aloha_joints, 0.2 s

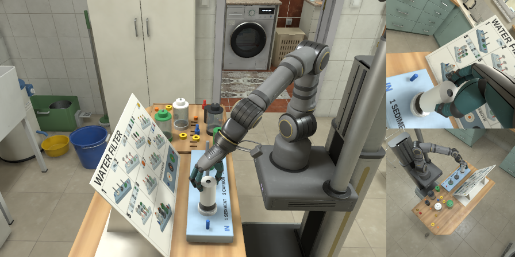R joints -117 2 -71 109 -20 38 35, 383 306 131, 0 -1 -100, 92 40 0, 35, tips 13 15 105, 20 62 105, 5 63 105. Torso joints 458. Base. Camera 408 883 684, 2 -84 -55, -100 -2 0
[-2.046, 0.035, -1.237, 1.897, -0.347, 0.662, 0.616, 0.43, 0.013, 0.015, 0.105, 0.020, 0.062, 0.105, 0.005, 0.063, 0.105, 0.458, 0.000, 0.000, 0.000]

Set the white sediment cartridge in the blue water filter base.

[-2.064, 0.084, -1.278, 1.933, -0.282, 0.601, 0.582, 0.25, 0.015, 0.035, 0.100, 0.019, 0.052, 0.103, 0.005, 0.052, 0.102, 0.458, 0.000, 0.000, 0.000]
